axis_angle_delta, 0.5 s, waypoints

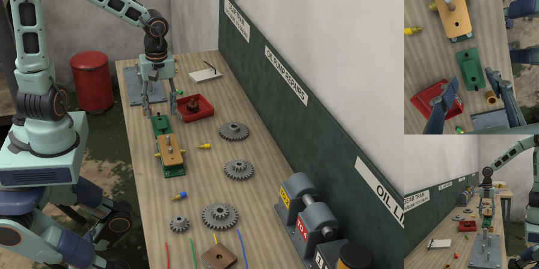R 346 87 72, 0 0 -100, -99 -15 0, 64. Base. Camera 387 -1051 814, 6 80 -60, 100 -8 0

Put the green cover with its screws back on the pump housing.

position: 0.1 0.0 -3.6; rotation: 0.80 -0.27 0.53 0.1; gripper: 4.7
base: 0.0 0.0 0.0
